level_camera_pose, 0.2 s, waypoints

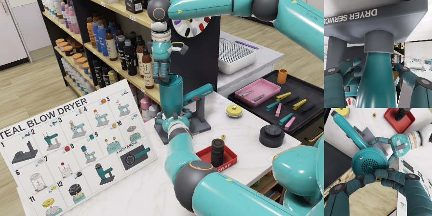R -30 489 805, -1 100 0, -26 0 -97, 3, tips 0 -13 130, 12 2 127, -12 13 132. L -10 650 814, -9 34 94, -100 0 -9, 74, tips 0 46 145, 12 -45 147, -12 -45 147. Base. Camera 735, -5 60 80, 100 8 0
R493622451499600500474500403003t500500500i500500500m500500500 L497662453491534594400500491074t500500500i500500500m500500500 B500500500

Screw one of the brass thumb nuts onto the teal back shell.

R492622451499600501444500417000t500511493i500499499m500487493 L497662453491534594400499491075
